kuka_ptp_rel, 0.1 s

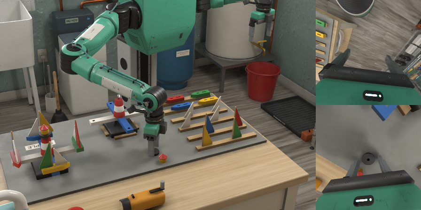R joints 80 60 -90 81 86 -81 -16, 633 -477 873, 0 0 -100, -60 80 0, 58. L joints 105 58 -87 121 -75 100 -116, 471 261 1094, 0 1 -100, 0 100 1, 110. Torso joints 616. Base. Camera 1748 -1349 1833, -68 55 -48, 62 78 1

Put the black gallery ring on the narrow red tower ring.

R: PTP_REL {A1 -0.09, A2 0.03, A3 -0.02, A4 -0.08, A5 -0.01, A6 0.11, A7 -0.10}
